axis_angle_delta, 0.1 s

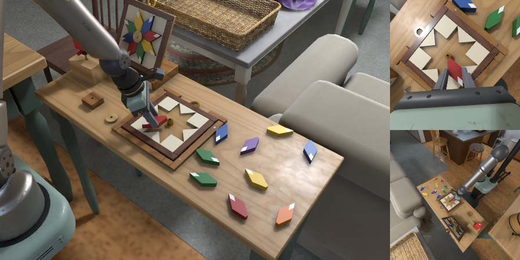R 487 13 56, 26 -25 -93, -71 -71 -1, 33. Base. Camera -35 -566 809, 54 44 -72, 63 -78 0

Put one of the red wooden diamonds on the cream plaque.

position: 0.0 0.0 -0.2; rotation: 0.76 0.50 -0.42 0.1; gripper: 0.0
